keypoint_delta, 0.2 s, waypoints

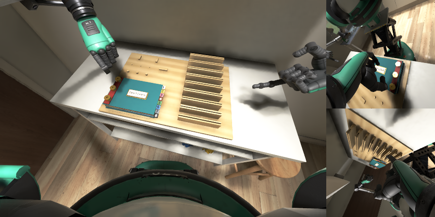R 314 208 263, -90 -27 34, -31 95 -6, 56, tips 17 21 106, 26 143 97, 6 40 64, -10 38 59, -21 38 54. L -202 285 327, -2 100 0, -52 0 85, 23, tips 17 -20 106, 17 -73 108, 6 -43 74, -9 -40 65, -21 -39 60. Base. Head 1 52. Camera 447, 0 87 49, 100 0 0

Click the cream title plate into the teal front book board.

done
